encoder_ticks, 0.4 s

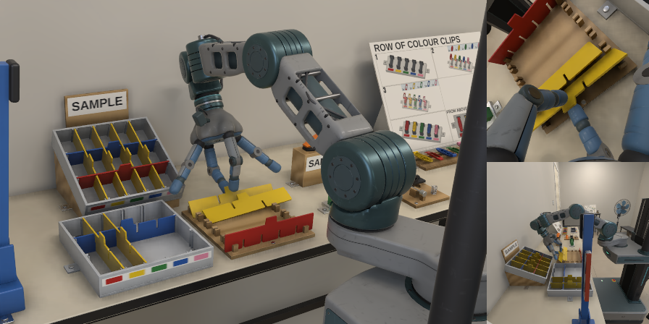R joints -28 21 53 60 20 100 -16, 570 112 50, -54 -1 -84, 84 3 -54, 9, tips 0 -14 157, 124 0 138, 0 14 158, -124 0 138. Torso joints 510. Camera -513 776 636, 78 -50 -39, -52 -85 5
1725,2291,2654,2732,2281,3182,1867,9,0,-14,157,124,0,138,0,14,158,-124,0,138,510

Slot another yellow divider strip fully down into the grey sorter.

1744,2270,2661,2721,2274,3202,1889,8,0,-13,157,123,0,139,0,14,157,-123,0,139,510
